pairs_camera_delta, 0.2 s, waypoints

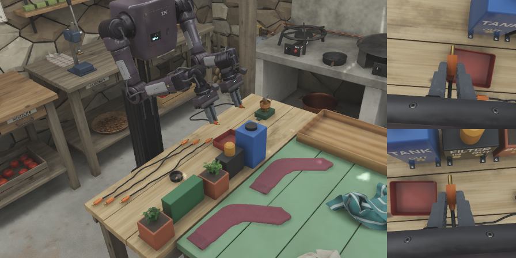R 84 -40 1538, 33 90 28, -68 44 -59, 13. L 204 -116 1641, 34 90 28, -68 44 -59, 13. Base. Camera 1014, -7 -83 -55

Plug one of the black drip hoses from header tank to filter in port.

R: position x=-5 y=+3 z=-3 rotation rx=+0.8 ry=+0.5 rz=-0.2 grip=-13 | L: position x=-5 y=+3 z=-4 rotation rx=+0.3 ry=+0.1 rz=-0.2 grip=-13 | base forward=+0 left=-85 turn_left=+0.0
